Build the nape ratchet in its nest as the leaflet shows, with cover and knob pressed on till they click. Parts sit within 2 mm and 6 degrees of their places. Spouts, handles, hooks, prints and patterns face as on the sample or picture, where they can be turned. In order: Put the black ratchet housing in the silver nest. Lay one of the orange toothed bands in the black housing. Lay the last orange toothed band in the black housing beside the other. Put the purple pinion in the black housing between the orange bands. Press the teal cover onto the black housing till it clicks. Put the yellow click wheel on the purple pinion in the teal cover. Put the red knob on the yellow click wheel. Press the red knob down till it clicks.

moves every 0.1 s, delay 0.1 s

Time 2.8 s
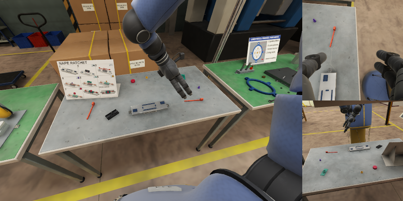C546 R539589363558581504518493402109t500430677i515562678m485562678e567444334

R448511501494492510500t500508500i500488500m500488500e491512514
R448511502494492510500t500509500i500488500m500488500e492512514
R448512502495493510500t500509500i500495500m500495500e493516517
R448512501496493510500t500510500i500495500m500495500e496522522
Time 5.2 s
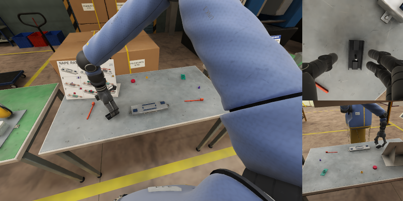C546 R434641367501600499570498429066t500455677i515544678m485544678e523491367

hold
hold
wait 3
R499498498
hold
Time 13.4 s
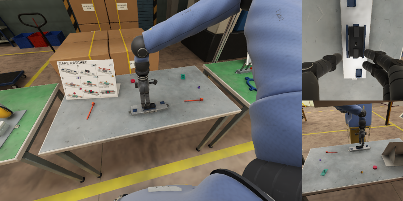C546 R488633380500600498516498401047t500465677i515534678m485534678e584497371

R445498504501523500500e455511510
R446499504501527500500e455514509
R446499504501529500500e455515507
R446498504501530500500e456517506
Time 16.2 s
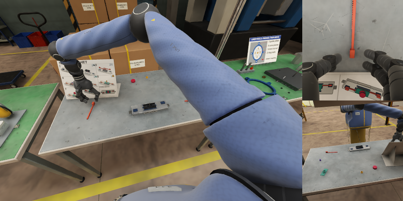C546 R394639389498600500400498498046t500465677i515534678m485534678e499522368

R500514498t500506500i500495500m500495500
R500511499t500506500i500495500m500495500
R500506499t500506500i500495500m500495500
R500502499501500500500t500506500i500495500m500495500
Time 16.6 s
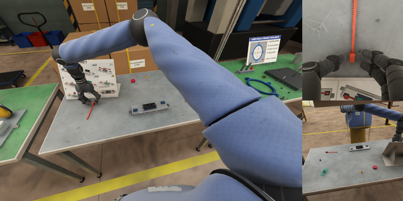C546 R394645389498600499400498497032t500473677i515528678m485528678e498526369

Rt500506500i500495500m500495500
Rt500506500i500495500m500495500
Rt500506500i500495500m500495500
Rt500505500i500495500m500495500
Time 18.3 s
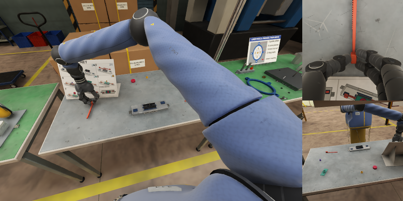C546 R394644389498600500400498497007t500487676i515516678m485516678e499524368

R521468481499486500500e522470502
R532475473499481500500e530472505
R540485471499475499500e536478507
R545493472499470499500
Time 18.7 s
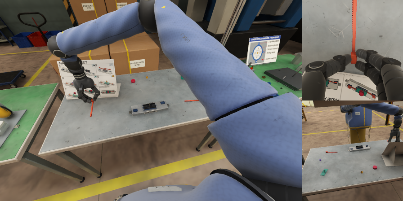C546 R403631381498600500403498475007t500487676i515516678m485516678e509512370

R547498474498467499500
R549499477498466499500
R551500481498466499500e539482503
R552500486498466500500
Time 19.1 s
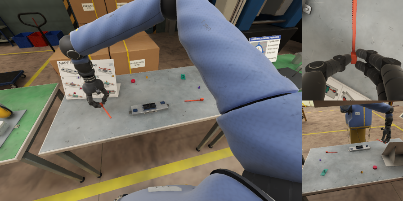C546 R421629372499600499421499438007t500487676i515516678m485516678e526503373

R552499491498466500500
R553499495498466499500
R553500499498467499500e541486498
R551500503498469500500e542487497
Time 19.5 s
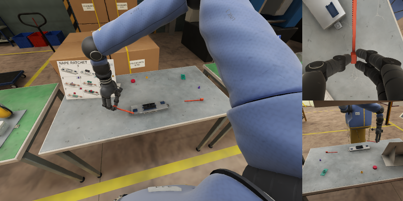C546 R447629366500600497469498405007t500487676i515516678m485516678e545496373

R547502506498474500500e540492498
R543505508499479500500e534497498
R533510507499484500500
R522512505499490499500
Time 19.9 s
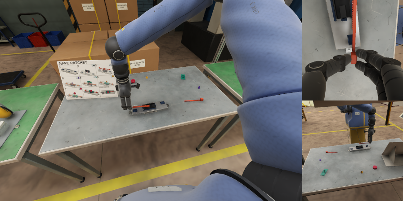C546 R466631369500600496505496400007t500487676i515516678m485516678e563491371

R510510503500495499500
R502506500
R500503499
R500501498
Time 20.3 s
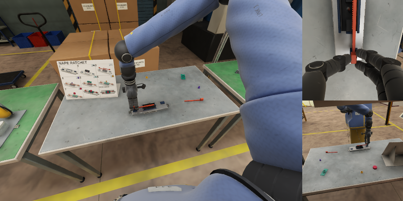C546 R474636371501600495519495402007t500487676i515516678m485516678e567493372

hold
R499500499
hold
hold
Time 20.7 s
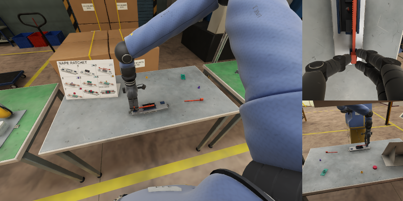C546 R474636371501600495519495402007t500487676i515516678m485516678e567494372

hold
hold
R499499497501499500500
R499500497
R499500498
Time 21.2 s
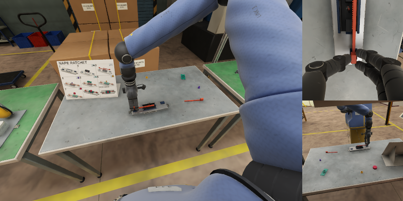C546 R474636370501600496519496402007t500487676i515516678m485516678e567494372

R499501499
R499503499
R500503499
R500503499
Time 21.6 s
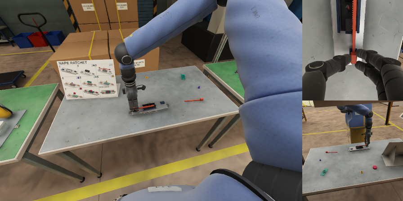C546 R474638370501600496519496402007t500487676i515516678m485516678e566495373

R499503499
R499503499
R499503499
R499503498
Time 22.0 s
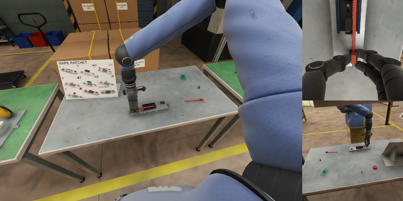C546 R474639370501600496519496402007t500487676i515516678m485516678e566496373

R499502498
R499499499
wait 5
R499498498t500511496i500491497m500491497
Rt500505498i500496499m500496499
R500497499t500499500i500501500m500501500
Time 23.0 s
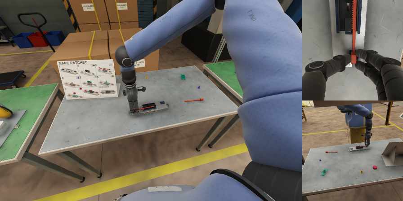C546 R474640370501600496519496402007t500487676i515516678m485516678e566497374

R500496499t500498500i500502500m500502500
R499491499t500497500i500503500m500503500
R501486499t500497500i500504500m500504500
R511482502t500489500i500509500m500509500
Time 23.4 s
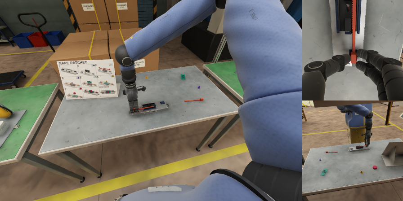C546 R474639370501600496519496402012t500484676i515518678m485519678e566496373

R524481504t500487500i500510500m500510500
R538486507500501500500t500489500e540492491
R548492510t500494500m500504500e548495490
R552497511500501500500e551499489
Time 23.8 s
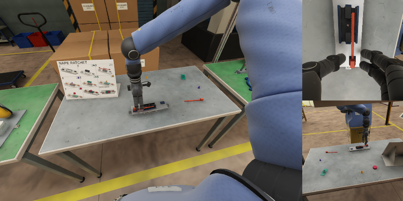C546 R484632373501600497519496402034t500472676i515528678m485528678e578491370

R553498512e550502488
R553499511500501499500e549504487
R552499511500502499500e548505485
R552499511500502499500e548505483
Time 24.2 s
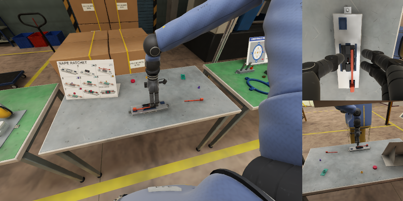C546 R508631378500600496518496402037t500469677i515529678m485529678e600491364

R552498510501502499500e547506481
R552498510501502499500e546506480
R552499510500502499500e544507479
R552499511500502500500e543508477
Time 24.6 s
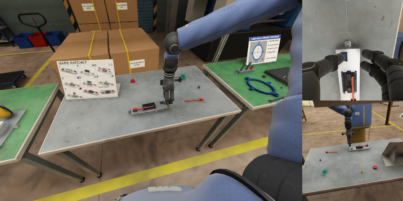C546 R531631383500600497515497401037t500469677i515529678m485529678e622493355

R552499511501502499500e542513477
R551498511501502499500e547528478
R550498511e550541478
R552499511501502499500e544535476
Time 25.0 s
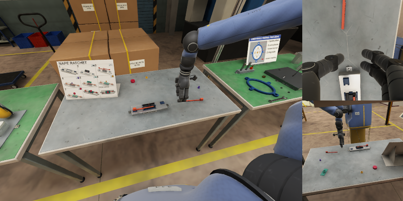C546 R551631388500600497512497401037t500469677i515529678m485529678e642500344

R552500511e535522475
R552498511501502499500e530515474
R551498511e527514475
R549501511500501499500e523514478
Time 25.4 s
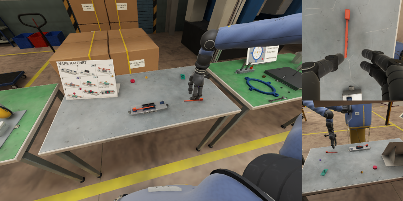C546 R577631394499600498509498400037t500469677i515529678m485529678e659511332

R545506510500501499500e519514482
R534511508501501499500e513513488
R522514505501501499500
R511513502
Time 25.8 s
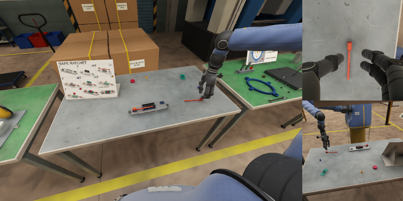C546 R597634398499600498508498400037t500469677i515529678m485529678e667517324

R503508500
R500504499
R499501499e502509501
hold
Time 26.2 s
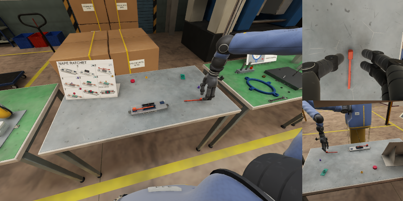C546 R600639399500600498507498400037t500469677i515529678m485529678e668519323

hold
hold
hold
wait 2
R499498499
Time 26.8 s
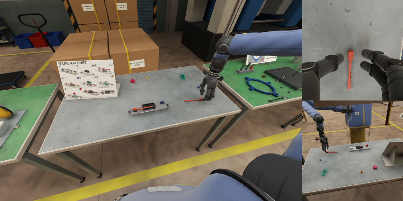C546 R600639399500600498507498400037t500469677i515529678m485529678e669521323

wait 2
R497501500t500503500i500497500m500497500
R496505502t500505500i500495500m500495500
R497510502
R498513501500499500500t500505500i500495500m500495500e499511505
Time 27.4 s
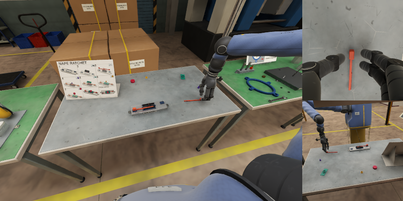C546 R599641400500600498507498400031t500473676i515526678m485526678e668521325

R499511499t500505500i500495500m500495500e502513502
R500506498t500505500i500495500m500495500e502512501
R499501499t500505500i500495500m500495500e502508500
Rt500505500i500495500m500495500
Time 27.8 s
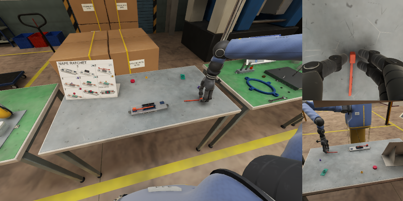C546 R599646400500600498508498400020t500479676i515521678m485521678e668525326

Rt500505500i500495500m500495500
Rt500505500i500495500m500495500
Rt500505500i500495500m500495500
Rt500501500i500499500m500499500
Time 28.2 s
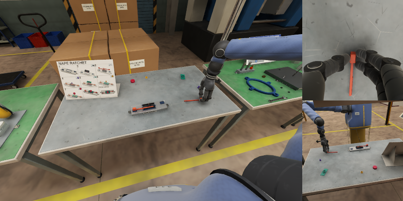C546 R599646400500600498508498400009t500484677i515516678m485516678e668526326

Rt500505497i500496498m500496498
Rt500510495i500492496m500493496
Rt500514494i500490496m500490496
hold
hold
